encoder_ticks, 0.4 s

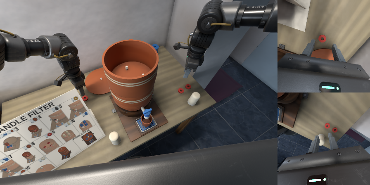R joints 97 38 -113 96 -72 4 -99, 540 -310 193, 0 0 -100, 91 -41 0, 30. L joints 89 18 -127 71 -62 11 -90, 577 267 88, -8 11 -99, 82 57 0, 56. Torso joints 735. Base. Head -7 57. Camera 120 -8 717, 54 -7 -84, -13 -99 0
3156,2483,768,3135,1233,2093,925,30,3065,2253,606,2857,1337,2169,1021,56,735,0,0,2048,1963,2700

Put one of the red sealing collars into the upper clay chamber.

3156,2483,768,3135,1233,2094,925,30,3029,2239,597,2823,1364,2157,1018,56,735,0,0,2048,1963,2700
